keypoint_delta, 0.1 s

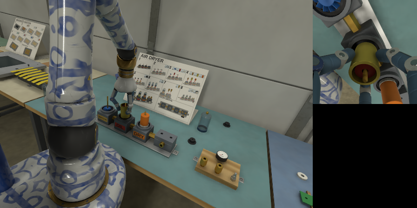R -87 400 650, 1 100 -3, 100 -1 2, 35, tips 0 -24 146, 20 14 147, -23 14 147. Base. Camera 510, 6 48 87, 99 -13 0

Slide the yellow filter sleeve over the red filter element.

R500500500514500501485500500t500502500i497497499m504499499 B500500500
